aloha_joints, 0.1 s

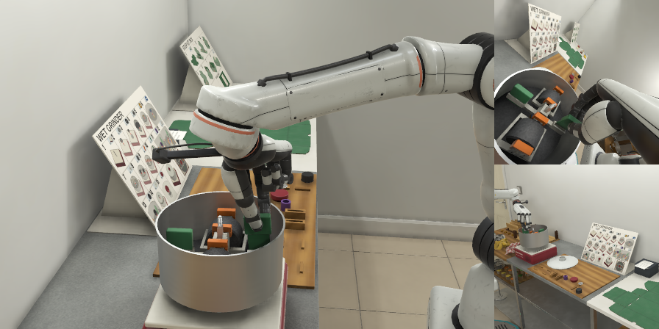R joints -33 14 86 -86 133 58, 511 130 1039, -17 -14 -97, 19 -98 11, 8, tips 21 51 176, 34 80 178, 9 81 178, -14 60 80, -31 59 72. Torso joints 398. Base. Camera 264 991 1541, 27 -87 -41, -95 -30 1
[-0.577, 0.248, 1.509, -1.493, 2.324, 1.020, 0.06, 0.021, 0.051, 0.176, 0.034, 0.080, 0.178, 0.009, 0.081, 0.178, -0.014, 0.060, 0.080, -0.031, 0.059, 0.072, 0.398, 0.000, 0.000, 0.000]

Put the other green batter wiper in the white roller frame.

[-0.558, 0.248, 1.512, -1.456, 2.312, 1.027, 0.00, 0.025, 0.086, 0.161, 0.031, 0.063, 0.171, 0.008, 0.065, 0.170, -0.014, 0.061, 0.080, -0.030, 0.059, 0.072, 0.398, 0.000, 0.000, 0.000]
